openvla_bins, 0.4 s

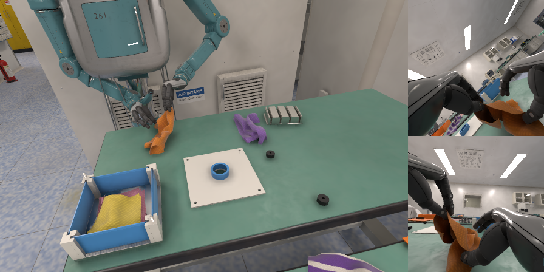R -200 -48 886, 72 67 -16, -22 0 -98, 59, tips 15 10 124, 21 84 125, 4 84 125. L -139 -106 861, -11 98 -15, 22 17 96, 0, tips 14 -40 125, 19 -51 125, 4 -50 125. Base. Camera 503, -8 -81 -57

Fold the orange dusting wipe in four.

132 136 117 128 129 127 158 128 128 128 128 128 128 128 128 128 128 128 128 128 128 128 0 128 128 128 128 128 128 128 128 128 128 128 128
